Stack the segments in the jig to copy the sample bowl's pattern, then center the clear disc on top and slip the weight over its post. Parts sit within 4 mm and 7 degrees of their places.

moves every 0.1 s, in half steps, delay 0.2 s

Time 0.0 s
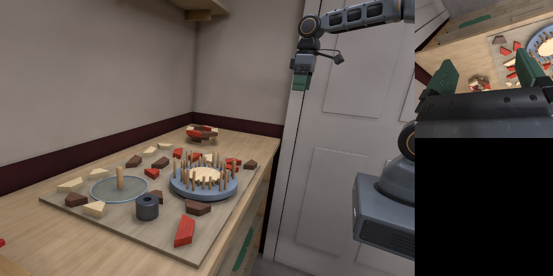C516 R584515457500600500448501414094e647459400

hold
B500500503
B500500509
B500500519
B500500529
B500500538
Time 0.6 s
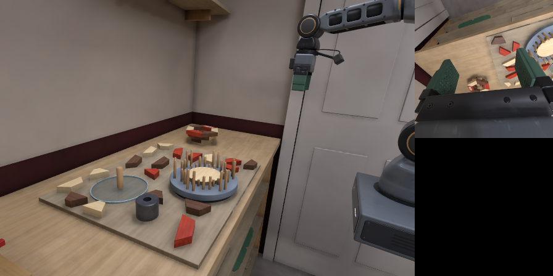C516 R582515455500600500451500413094e647459399

B500500545
R499500498 B500500552
B500500559
B500500565
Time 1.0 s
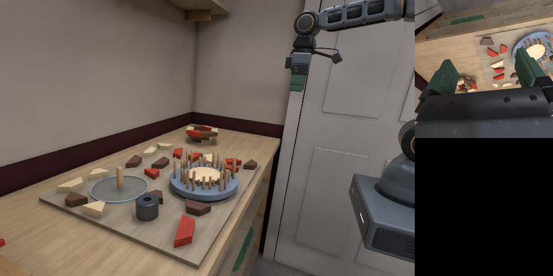C516 R574515444500600500463500407094e646459397

B500500570
B500500574
B500500578
B500500580
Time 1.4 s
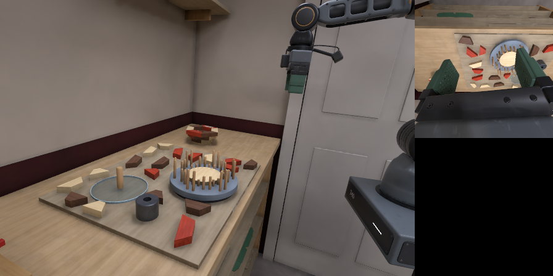C516 R565515424500600500483500401094e645459393

B500500581
B500500581
B500500580
B500500578
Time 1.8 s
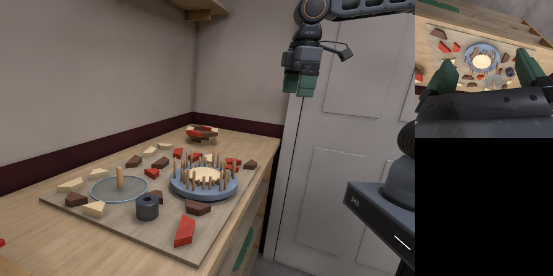C516 R559515399500600501508501400094e644459389

B500500575
B500500570
B500500564
B500500558
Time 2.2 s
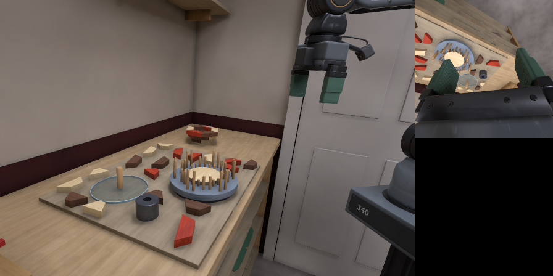C516 R560515375500600501530501405094e645459385

B500500552
B500500544
B500500536
R500500502 B500500527
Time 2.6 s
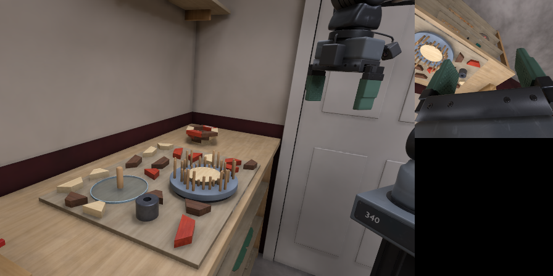C516 R564515358500600501545501411094e646459382

B500500518
B500500509
B501500500
B505500490
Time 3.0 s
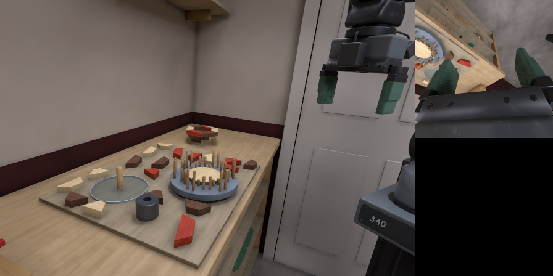C516 R566515352500600501551501414094e647459381

B509500478
R496500501 B514500468
B518499459
B522499451
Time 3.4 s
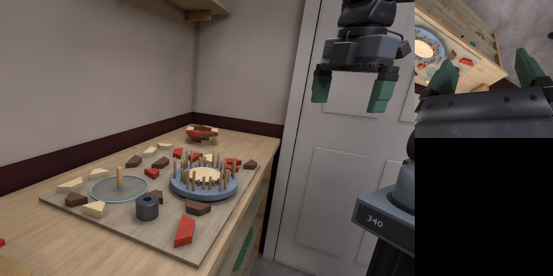C516 R561515356500600501546501411094e643459380

B526499444
B529498438
B531498431
R500500502 B533498427
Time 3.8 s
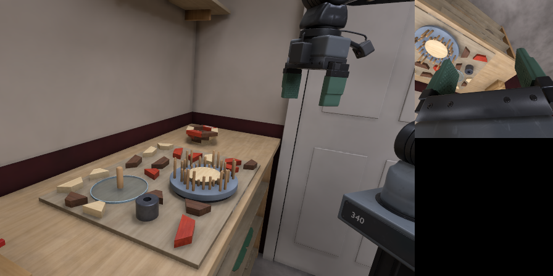C516 R546515369500600501530501405094e631459379

B535497425
B537497421
B537497422
B536497423
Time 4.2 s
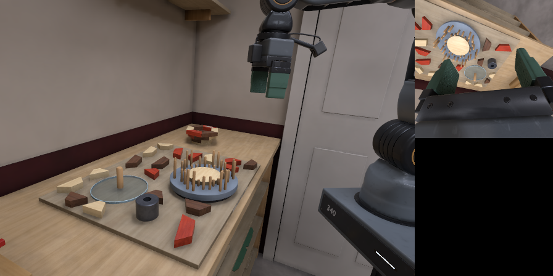C516 R531515391500600501507501400094e616459380

B535497424
B534497428
B532498433
B529498438
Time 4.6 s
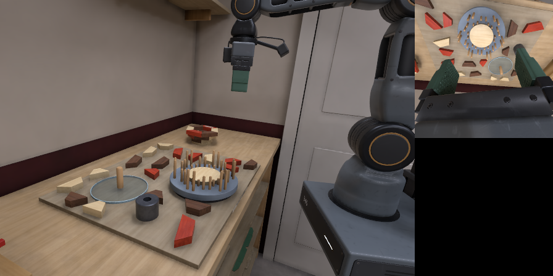C516 R520515416500600500483500401094e600459385

R502500500 B526498443
B523498450
B519499460
R500500498 B515499470
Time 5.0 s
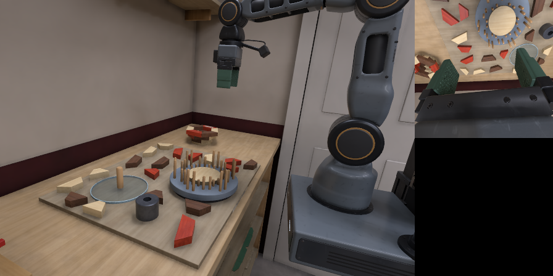C516 R517515436500600500466500406094e590459392

B511499478
B506499486
hold
R500498498
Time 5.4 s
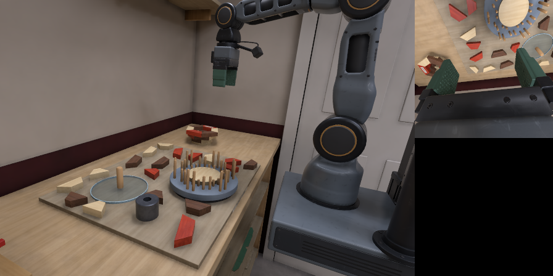C516 R516515444500600500459500409094e586459395

hold
hold
hold
R513522505500504500460 B500500500
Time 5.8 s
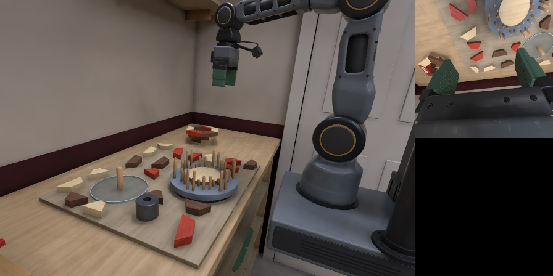C516 R516515444500600500459500409094e586459395

R526550511500508500460
R531582514500510500460
R531606514500510500500
R528618511500510500460
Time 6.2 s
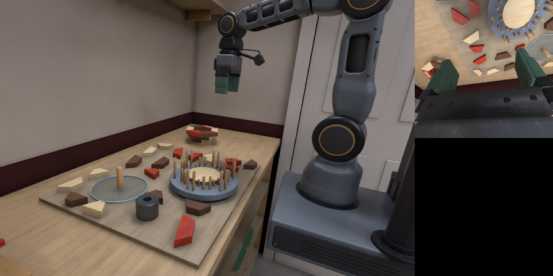C516 R520525446500600500455500411085e587459394

R524618510500508500467
R521618507500506500500
R515620506500506500500
R511620505
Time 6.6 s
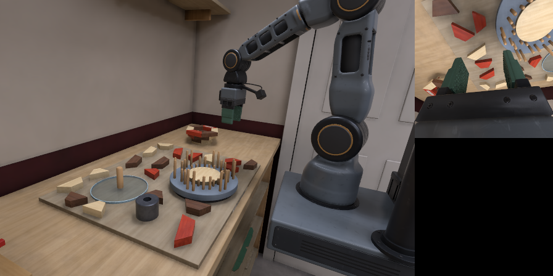C516 R526552448500600500450500414049e582460399

R507614504502502500500
R503594503
R502570500
R500536500
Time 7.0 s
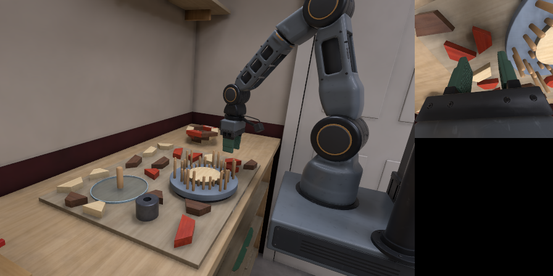C516 R528577449500600500448500415043e570464410

R500510500
hold
hold
R500518498500502500500
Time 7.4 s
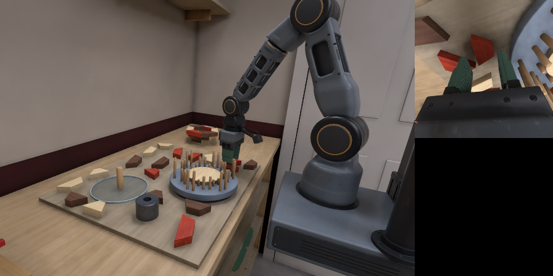C516 R528582449500600500448500415043e567465413

R500534498
R498538500
R500530500500500500460
R500518500500500500460
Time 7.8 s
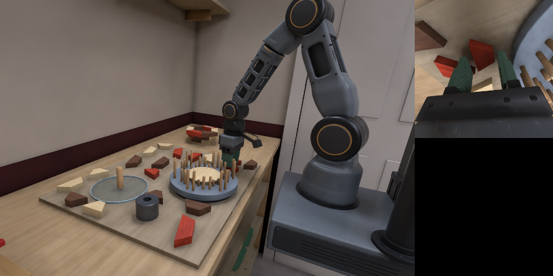C516 R528588449500600500447500415043e564467416

R500508500500500500460
R500504500
R500502500500500500464
hold
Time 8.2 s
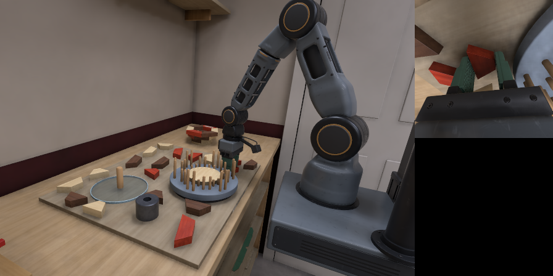C516 R528590449500600500447500415034e562468417

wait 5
R500476500
R499446498500498500500
R496416493500494500500
R488400489500490500500
